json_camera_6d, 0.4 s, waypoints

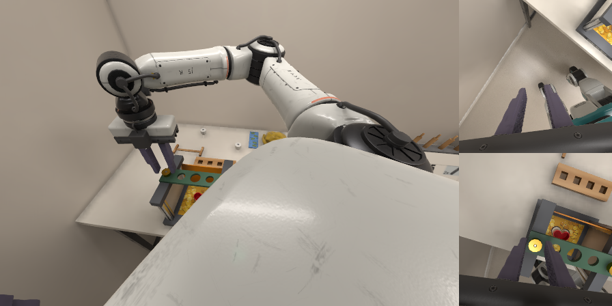R -190 44 450, 0 69 72, 100 -2 3, 35. L -285 219 191, 0 69 72, 80 -43 42, 35. Base. Head -57 46. Camera 558, 0 -69 -72
{"right": {"position": [-0.190, 0.044, 0.450], "rotation": [-0.033, -0.720, 0.693, 0.999, -0.021, 0.026], "gripper": 0.035}, "left": {"position": [-0.285, 0.219, 0.191], "rotation": [-0.604, -0.575, 0.551, 0.797, -0.433, 0.421], "gripper": 0.035}, "base": [0.000, 0.000, 0.000], "head": [-0.994, 0.804]}

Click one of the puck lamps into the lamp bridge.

{"right": {"position": [-0.186, -0.016, 0.437], "rotation": [-0.293, -0.650, 0.701, 0.956, -0.213, 0.202], "gripper": 0.051}, "left": {"position": [-0.285, 0.219, 0.191], "rotation": [-0.601, -0.576, 0.554, 0.799, -0.431, 0.418], "gripper": 0.035}, "base": [0.000, 0.000, 0.000], "head": [-0.993, 0.803]}
